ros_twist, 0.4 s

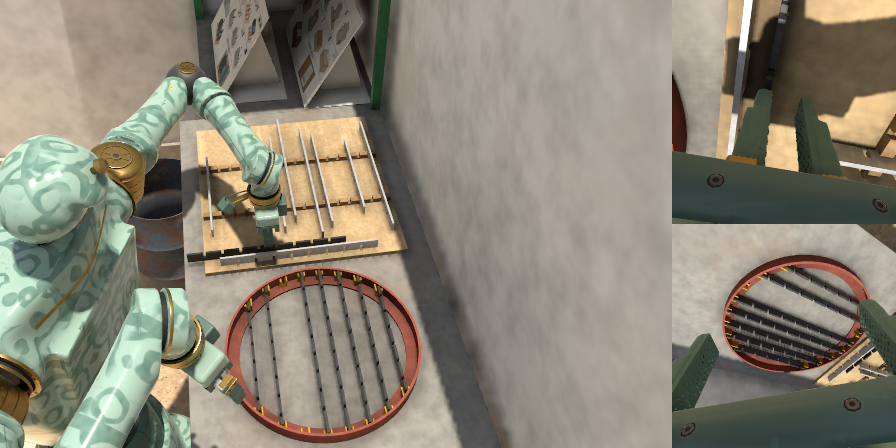R 369 -130 311, 10 26 -96, -89 45 3, 110. L 325 364 49, 1 0 -100, -35 94 0, 20. Base. Camera 612 -595 1176, -9 67 -74, 98 17 3

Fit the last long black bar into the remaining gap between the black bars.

right_twist: {linear: {x: 0.000, y: 0.000, z: 0.000}, angular: {x: 0.00, y: 0.00, z: 0.00}}
right_gripper: {position: 0.110}
left_twist: {linear: {x: -0.008, y: -0.003, z: 0.000}, angular: {x: 0.00, y: 0.00, z: 0.00}}
left_gripper: {position: 0.020}
cmd_vel: {linear: {x: 0.000, y: 0.000}, angular: {z: 0.000}}
